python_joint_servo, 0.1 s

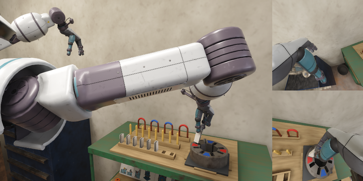R joints -27 109 21 92 82 -48 62, 671 -641 167, -8 19 -98, 77 -62 -18, 2, tips 21 41 153, 25 72 155, 9 55 79. L joints 128 40 -80 88 -101 91 -134, 772 179 592, 0 0 -100, -100 0 0, 119, tips 21 14 152, 30 -130 154, 6 -130 154. Torso joints 528. Base. Camera -310 -596 582, 93 30 -20, 30 -95 -3
right.servo_j([-0.465, 1.906, 0.372, 1.601, 1.438, -0.840, 1.087])
right.gripper.move(0.002)
right.move_thumb(0.021, 0.041, 0.153)
right.move_index(0.025, 0.072, 0.155)
right.move_middle(0.009, 0.055, 0.079)
left.servo_j([2.240, 0.706, -1.388, 1.532, -1.761, 1.582, -2.334])
left.gripper.move(0.119)
left.move_thumb(0.021, 0.014, 0.152)
left.move_index(0.030, -0.130, 0.154)
left.move_middle(0.006, -0.130, 0.154)
torso.move(0.528)
base.move(0.000, 0.000, 0.000)

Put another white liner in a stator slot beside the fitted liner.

right.servo_j([-0.480, 1.908, 0.378, 1.582, 1.467, -0.835, 1.066])
right.gripper.move(0.000)
right.move_thumb(0.022, 0.050, 0.151)
right.move_index(0.026, 0.063, 0.152)
right.move_middle(0.009, 0.055, 0.078)
left.servo_j([2.240, 0.705, -1.389, 1.531, -1.761, 1.582, -2.334])
